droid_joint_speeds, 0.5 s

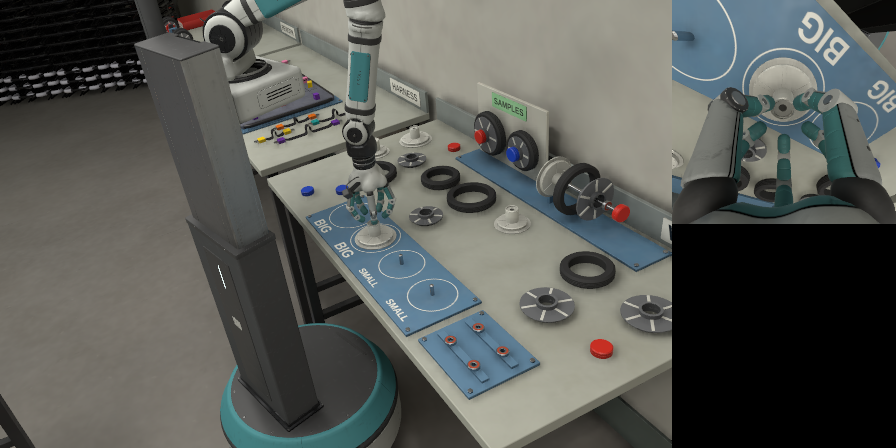R joints 56 61 131 0 -12 -112, 216 -235 83, 0 0 -100, 57 82 0, 47, tips 0 -31 147, 30 -10 146, 19 26 147, -18 25 147, -30 -10 146. Torso joints 932. Base. Camera -636 -1384 957, 46 72 -53, 77 -61 -17

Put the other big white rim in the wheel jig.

[-0.75, -0.07, -0.05, 0.02, 0.12, 0.73, 0.70, 0.000, 0.000, 0.000, 0.000, 0.000, 0.000, 0.000, 0.000, 0.000, 0.000, 0.000, 0.000, 0.000, 0.000, 0.000, 0.000, 0.000, 0.000, 0.000]
